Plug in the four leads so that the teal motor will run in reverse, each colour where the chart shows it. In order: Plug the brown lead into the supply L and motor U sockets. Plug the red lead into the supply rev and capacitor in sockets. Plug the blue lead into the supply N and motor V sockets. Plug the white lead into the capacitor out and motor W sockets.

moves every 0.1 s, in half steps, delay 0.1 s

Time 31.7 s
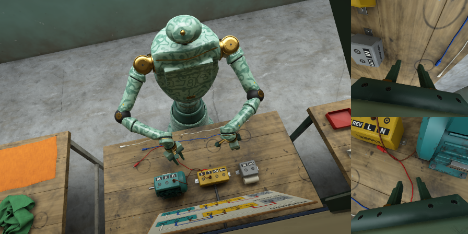C561 R476818348530590468426500432036e397763401 L560807368534594505485500599044e586760422

R498500502
hold
hold
R500506500500498500494
R502512498500498500487
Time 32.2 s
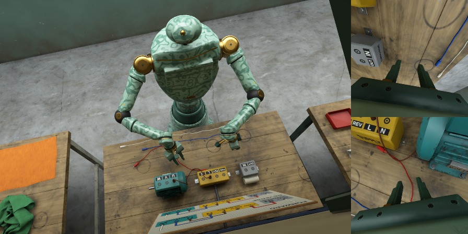C561 R475819348530590468427500432032e396763401 L560807368534594505485500599044e586761422

R502524498500498500500
R500534498498496500500
R500536500
R500532502500498500500
R500522502
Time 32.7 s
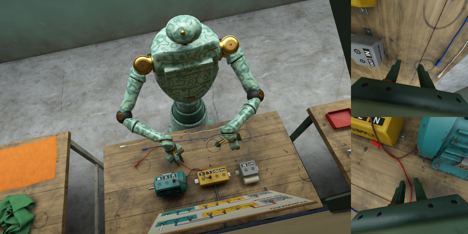C561 R476828347530590469428500430023e398766403 L560807368534594505485500599044e586761422

R500514500500500500497
R500506500
hold
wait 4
R500502500500500500480
hold
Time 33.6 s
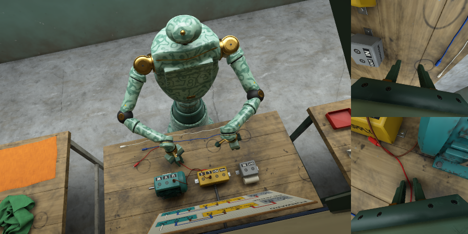C561 R476828347530590468428500430020e399767403 L560807368534594505485500599044e586761422

hold
hold
R503500504
R503496505
R504490509500504500500
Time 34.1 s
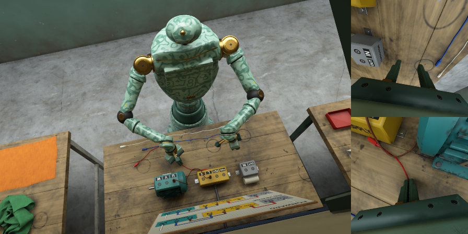C561 R476828347530590468428500430002e399767403 L560807368534594505485500599044e586761422

R508480519500508500500
R512472530500510500500
R519468545500512500500
R526470556500514500500
R530476565500512500500
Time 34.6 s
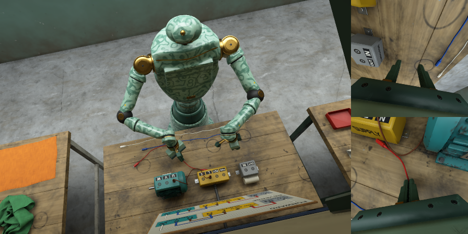C561 R479822355528590466423500437002e398768404 L560807368534594505485500599044e586761422

R530480567500512500500
R533486571500512502500
R533492571500514502500
R533498571500514500500
R530504567502512500500
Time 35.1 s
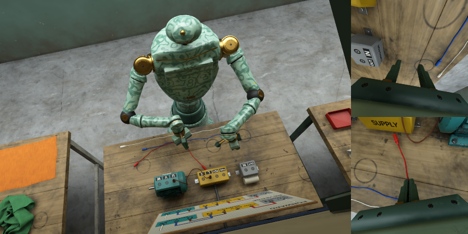C561 R487818373523590462415500447002e404774406 L560807368534594505485500599044e586761422

R527512560502512500500
R522518549500512502500
R516522536500512502500
R509524525500510500500
R505520513500506500500
